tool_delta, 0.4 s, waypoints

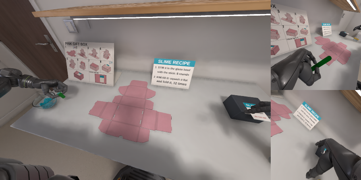R 385 299 111, 1 100 9, 8 -9 99, 96, tips 15 -11 123, 24 104 125, 6 104 126, -10 40 66, -22 39 60. L -423 360 328, 57 67 -48, -64 -1 -77, 5, tips 18 -31 108, 19 -59 109, 6 -45 63, -10 -43 56, -22 -41 51. Base. Head 18 37. Camera 1270, -4 71 70, 100 5 0

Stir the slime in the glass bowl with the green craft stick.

R507507499498503496500t500506501i500497500m500498499r500500499l500500500 L507493505501499502495t501483489i503516490m500500500r500500500l500500500 B500500500 E499500
